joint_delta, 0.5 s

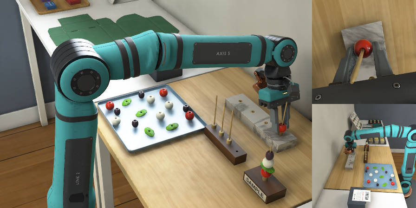R joints 5 2 98 -17 78 -92, 681 -118 60, 0 -29 -96, -100 -1 0, 27. Camera -93 -864 834, 37 74 -57, 90 -44 0

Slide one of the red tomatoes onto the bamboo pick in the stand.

R500500501500500501514
